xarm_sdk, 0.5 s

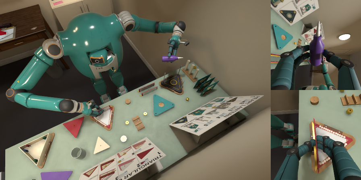R 373 -161 46, 6 58 -81, 100 -6 3, 0, tips 0 -8 145, 12 8 147, -12 8 146. L 398 340 301, 63 -74 -24, 2 -29 96, 31, tips 0 25 145, 12 -22 147, -12 -23 147. Base. Camera 831 -95 886, -49 22 -85, 48 88 -5
right.set_servo_cartesian([372.7, -161.4, 46.1, 177.9, -35.8, 87.9])
right.set_gripper_position(0)
right.move_thumb(0.0, -7.8, 145.3)
right.move_index(11.5, 7.7, 146.7)
right.move_middle(-11.5, 8.1, 146.4)
left.set_servo_cartesian([398.3, 340.2, 300.9, 104.0, -9.9, 38.0])
left.set_gripper_position(207)
left.move_thumb(0.0, 25.5, 145.1)
left.move_index(11.5, -22.0, 147.0)
left.move_middle(-11.5, -22.6, 146.9)
base.move(0.0, 0.0, 0.0)

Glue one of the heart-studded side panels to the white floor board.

right.set_servo_cartesian([373.3, -160.7, 37.9, 177.9, -35.8, 87.9])
right.move_thumb(0.0, -0.2, 142.1)
right.move_index(11.5, 0.9, 143.9)
right.move_middle(-11.5, 2.1, 144.1)
left.set_servo_cartesian([398.3, 340.2, 301.1, 104.0, -9.9, 38.0])
left.set_gripper_position(108)
left.move_thumb(0.0, 14.3, 142.4)
left.move_index(11.5, -12.0, 144.1)
left.move_middle(-11.5, -14.4, 144.7)
base.move(0.2, 0.1, 0.0)
